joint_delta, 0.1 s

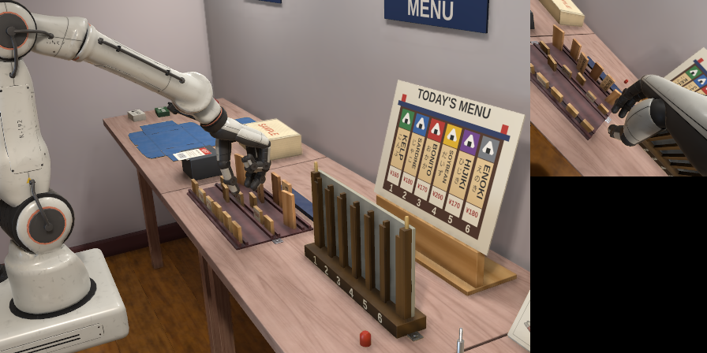R joints -15 -4 127 -5 24 -8, 544 155 166, -1 0 -100, 96 27 -1, 27, tips 21 42 177, 33 91 178, 9 91 178, -14 57 94, -30 55 85. Torso joints 480. Base. Camera 64 -1206 732, 34 87 -36, 92 -39 -8

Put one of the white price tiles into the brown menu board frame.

R469532491399466664501t500499500i500500500m500500500r500500500l500500500 B500500500
